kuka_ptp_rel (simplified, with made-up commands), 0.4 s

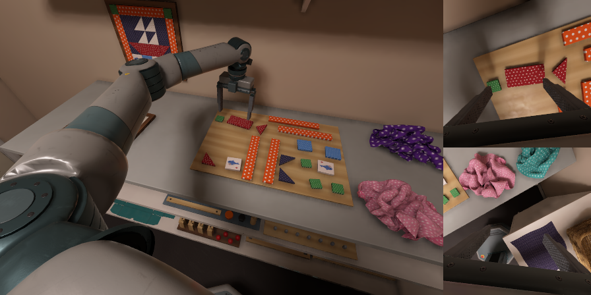R joints 104 68 -80 124 -72 106 -102, 452 -366 274, 0 0 -100, -32 -95 0, 128. L joints 81 41 -79 66 82 -92 32, 733 388 69, -1 0 -100, 14 -99 0, 124. Torso joints 662. Base. Head 34 47. Camera 122 44 587, 57 38 -73, 56 -83 0

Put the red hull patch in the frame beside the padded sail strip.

R: PTP_REL {A1 0.01, A2 0.05, A3 0.01, A4 0.02, A5 0.01, A6 0.00, A7 -0.02}
L: PTP_REL {A1 -0.67, A2 -1.97, A3 -0.01, A4 -1.87, A5 -0.62, A6 0.77, A7 0.09}
